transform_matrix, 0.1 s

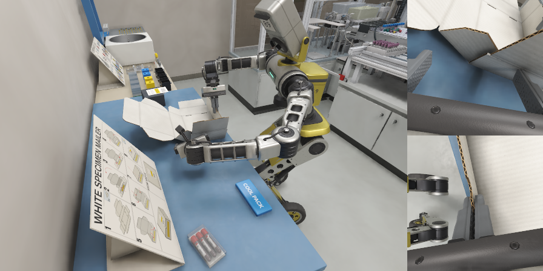R 389 81 843, -9 40 -91, 97 24 1, 3. L 503 311 834, 13 -89 -43, -94 -25 24, 110. Base. Camera 440 1047 1399, 1 -81 -59, -100 1 -3
right matrix: -0.218 0.972 -0.089 0.389 0.885 0.236 0.401 0.081 0.411 0.009 -0.912 0.843; gripper: 0.003
left matrix: 0.326 -0.936 0.131 0.503 -0.369 -0.253 -0.894 0.311 0.870 0.244 -0.428 0.834; gripper: 0.110
base: 0.000 0.000 0.000

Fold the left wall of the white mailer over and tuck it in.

right matrix: -0.217 0.971 -0.098 0.388 0.890 0.238 0.388 0.081 0.401 -0.003 -0.916 0.838; gripper: 0.000
left matrix: 0.328 -0.944 0.029 0.522 -0.415 -0.172 -0.893 0.301 0.849 0.281 -0.448 0.828
